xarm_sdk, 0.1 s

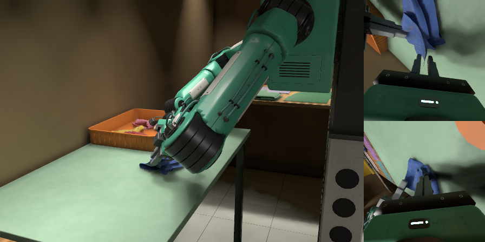R 505 71 34, 1 70 -72, -7 -71 -70, 2. L 485 164 53, 62 -21 -75, -37 78 -51, 18. Base. Camera -27 1189 489, 36 -90 -26, -93 -37 -1
right.set_servo_cartesian([505.4, 70.9, 34.5, -135.8, 2.6, -3.2])
right.set_gripper_position(16)
left.set_servo_cartesian([484.7, 163.5, 52.6, -145.7, 24.1, -139.2])
left.set_gripper_position(136)
base.move(0.0, 0.0, 0.0)

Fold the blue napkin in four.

right.set_servo_cartesian([505.4, 71.0, 34.5, -135.7, 2.6, -3.2])
right.set_gripper_position(27)
left.set_servo_cartesian([484.5, 163.8, 52.6, -145.7, 24.2, -139.2])
left.set_gripper_position(121)
